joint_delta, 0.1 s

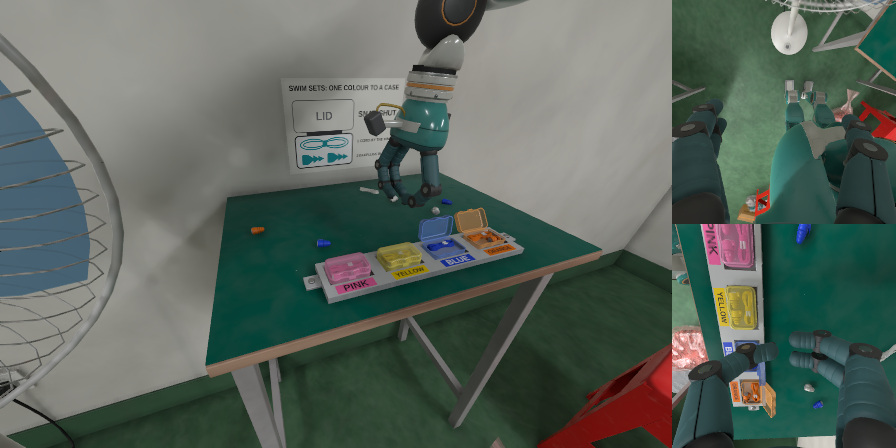R joints 95 102 -108 124 89 -54 61, 350 -390 79, 8 5 -100, 93 -37 6, 10, tips 0 -14 130, 12 13 131, -12 13 131. L joints 152 79 -109 138 -50 76 -15, 259 169 317, 0 0 -100, 0 -100 0, 126, tips 0 75 145, 12 -74 147, -12 -74 147. Torso joints 473. Base. Head -45 31. Camera 171 -64 248, 61 -61 -51, -71 -71 0

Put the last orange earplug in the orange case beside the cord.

R510396512439519505539501t500500500i500500500m500499500 L502501501500501501500500 B500500500
